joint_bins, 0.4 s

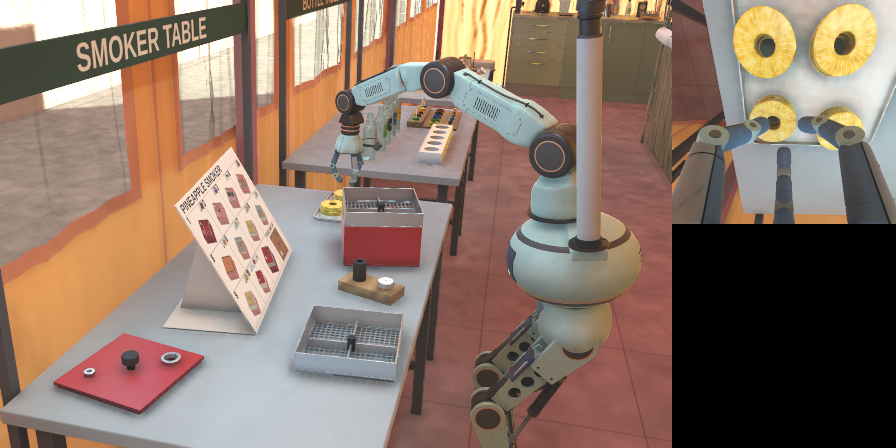R joints 27 55 53 4 65 -90, 575 -307 86, 0 1 -100, 48 88 0, 38, tips 0 -27 146, 23 13 147, -23 13 146. Torso joints 270. Base. Camera 148 1821 785, 20 -91 -37, -97 -22 2

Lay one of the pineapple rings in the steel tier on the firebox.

135 163 66 127 153 117 68 128 128 128 128 128 128 128 128 128 128 128 128 128
